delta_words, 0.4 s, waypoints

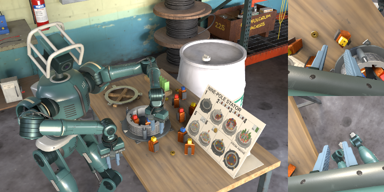R -189 997 1032, 1 100 0, -90 1 -43, 30. L 18 986 1254, 0 100 -1, -83 1 56, 39. Base. Camera 1130, -3 53 85, 100 5 0

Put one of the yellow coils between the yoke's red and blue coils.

R right 0 L left 11 down 13 away 7 cw 17
